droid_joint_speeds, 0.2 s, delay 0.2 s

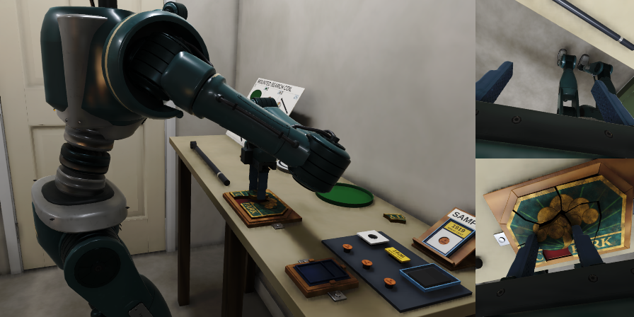R joints 53 42 -70 123 -116 99 91, 346 -141 43, 0 0 -100, -28 -96 0, 47. L joints 110 72 -83 129 -69 106 -120, 316 281 277, 1 1 -100, 0 -100 -1, 110. Torso joints 429. Base. Camera -212 -828 392, 56 78 -29, 82 -57 5

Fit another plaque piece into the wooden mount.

[-0.03, 0.00, -0.02, -0.03, -0.05, -0.04, -0.02, 0.62, 0.00, 0.00, 0.00, 0.00, 0.00, 0.00, 0.00, 0.00, 0.000, 0.000, 0.000, 0.00]
